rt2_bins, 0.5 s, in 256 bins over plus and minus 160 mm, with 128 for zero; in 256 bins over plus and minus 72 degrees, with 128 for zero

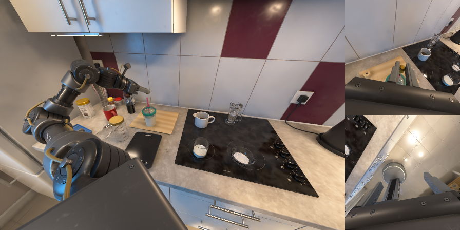R 408 -288 350, 0 0 -100, 0 -100 0, 110. L 385 626 248, 86 -6 -51, -7 -100 0, 16. Base. Head 50 36. Camera 106 67 520, 52 62 -59, 77 -64 0

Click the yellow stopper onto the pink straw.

0 128 128 128 128 128 128 0 127 129 126 128 128 128 237 128 128 128 128 128
